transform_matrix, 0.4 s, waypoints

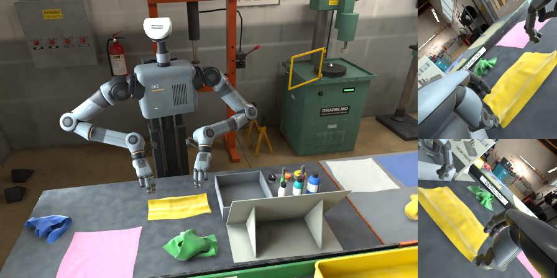R 389 -183 910, 10 -1 -99, 99 8 10, 49, tips 16 14 124, 26 79 125, 6 80 124, -13 40 67. L 436 45 914, 10 -4 -99, -89 44 -10, 49, tips 17 -14 124, 27 -80 125, 6 -80 125, -13 -40 67. Base. Camera 1516 -233 1782, -83 25 -50, 31 95 -4
right matrix: -0.083 0.991 0.103 0.389 0.996 0.084 -0.007 -0.183 -0.016 0.102 -0.995 0.910; gripper: 0.049; thumb: 0.016 0.014 0.124; index: 0.026 0.079 0.125; middle: 0.006 0.080 0.124; ring: -0.013 0.040 0.067
left matrix: -0.441 -0.892 0.096 0.436 -0.897 0.440 -0.039 0.045 -0.007 -0.104 -0.995 0.914; gripper: 0.049; thumb: 0.017 -0.014 0.124; index: 0.027 -0.080 0.125; middle: 0.006 -0.080 0.125; ring: -0.013 -0.040 0.067
base: 0.000 0.000 0.000

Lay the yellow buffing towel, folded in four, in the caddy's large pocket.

right matrix: -0.503 0.863 0.051 0.400 0.864 0.503 0.002 -0.148 -0.024 0.045 -0.999 0.906; gripper: 0.050; thumb: 0.017 0.013 0.124; index: 0.026 0.080 0.125; ring: -0.013 0.040 0.066
left matrix: -0.788 -0.614 0.039 0.483 -0.615 0.788 -0.025 0.003 -0.015 -0.044 -0.999 0.908; gripper: 0.050; thumb: 0.017 -0.013 0.124; index: 0.026 -0.080 0.125
